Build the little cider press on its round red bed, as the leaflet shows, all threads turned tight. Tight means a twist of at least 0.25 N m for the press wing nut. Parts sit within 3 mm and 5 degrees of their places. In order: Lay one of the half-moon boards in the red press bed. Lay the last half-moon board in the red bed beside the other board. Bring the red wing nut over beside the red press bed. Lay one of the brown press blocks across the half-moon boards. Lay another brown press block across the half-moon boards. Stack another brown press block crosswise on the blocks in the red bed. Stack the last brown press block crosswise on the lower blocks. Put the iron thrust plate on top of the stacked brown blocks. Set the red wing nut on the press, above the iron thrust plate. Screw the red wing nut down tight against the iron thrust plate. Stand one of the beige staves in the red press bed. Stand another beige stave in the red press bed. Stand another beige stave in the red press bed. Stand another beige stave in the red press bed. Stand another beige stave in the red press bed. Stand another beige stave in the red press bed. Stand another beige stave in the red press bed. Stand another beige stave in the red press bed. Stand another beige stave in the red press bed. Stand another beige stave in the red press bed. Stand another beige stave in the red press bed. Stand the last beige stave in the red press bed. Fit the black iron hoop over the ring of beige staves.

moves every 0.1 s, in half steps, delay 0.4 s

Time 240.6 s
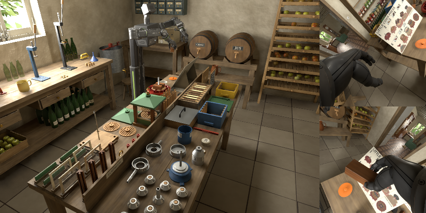C529 R534639818500598520600500498030t513517604i520560605m506560605r491536547l481536543e442595778 L574639905500600500437500578048t513491604i520430606m505431605r492466555l483467550e551595998

B504451498
B504447498
B505443498
B505439499
B505435498
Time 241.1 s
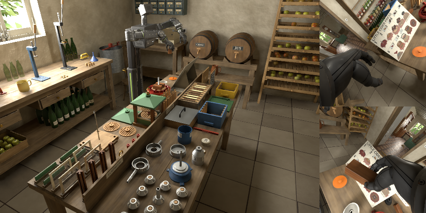C529 R527639799500598520600500498030t513517604i520560605m506560605r491536547l481536543e435595762 L567639886500600500437500578048t513491604i520430606m505431605r492466555l483467550e545595981

B505433498
B505432498
B505432498
B505432498
B505432498
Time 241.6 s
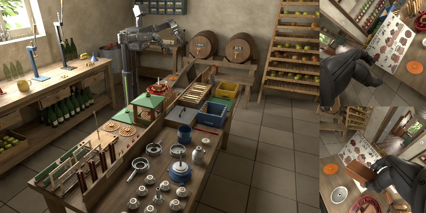C529 R515639769500598520600500497030t513517604i520560605m506560605r491536547l481536543e423595733 L555639855500600500438500578048t513491604i520430606m505431605r492466555l483467550e534595952

B505433498
B505436498
B505439498
B505443499
B505447499
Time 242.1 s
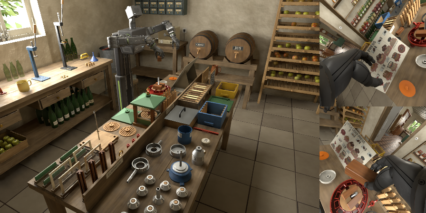C529 R500639734501598520600500497030t513517604i520560605m506560605r491536547l481536543e408595700 L541639820500600500439500579048t513491604i520430606m505431605r492466555l483467550e521595918

B504452499
B503457498
B503463499
B502470499
B502476499
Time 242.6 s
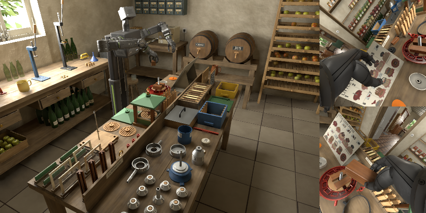C529 R488639705501598520600500496030t513517604i520560605m506560605r491536547l481536543e395595670 L529639791500600500439499579048t513491604i520430606m505431605r492466555l483467550e510595887

B501483499
B501490500
hold
hold
hold
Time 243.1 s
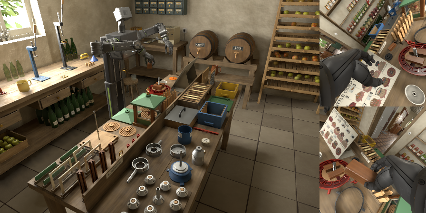C529 R480639689501598520600500496030t513517604i520560605m506560605r491536547l481536543e388595653 L523639774500600500439500579048t513491604i520430606m505431605r492466555l483467550e503595870

hold
hold
hold
R495508510500502500500
R493522525500506500500
